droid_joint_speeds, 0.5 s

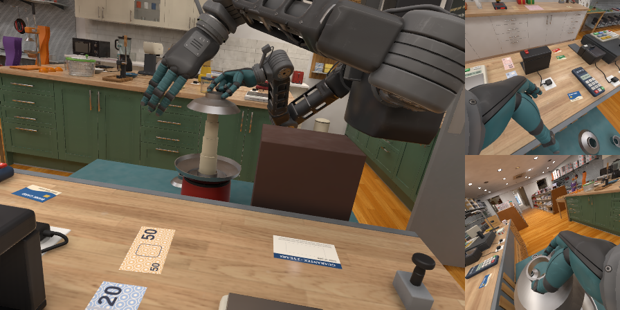R joints 38 18 -47 132 0 -98 110, 501 0 396, 49 63 -60, 79 -61 0, 35, tips 14 12 124, 15 80 125, 6 44 63, -10 43 56. L joints 102 70 -86 114 -110 91 -45, 561 343 436, 46 -40 -80, -20 -92 34, 96, tips 15 12 123, 21 -106 124, 4 -106 125, -13 -107 122. Torso joints 373. Base. Camera 367 952 523, 6 -95 -32, -99 -10 12

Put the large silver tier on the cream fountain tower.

[-0.26, 0.18, -0.14, -0.05, -0.21, 0.36, 0.17, 0.79, 0.000, 0.000, 0.000, 0.000, 0.000, 0.000, 0.000, 0.000, 0.000, 0.000, 0.000, 0.000, 0.00, 0.00, 0.00, 0.00, 0.00, 0.00, 0.00, 0.00, 0.000, 0.000, 0.000, 0.000, 0.000, 0.000, 0.000, 0.000, 0.000, 0.000, 0.000, 0.000, -0.002, 0.000, 0.000, 0.000]
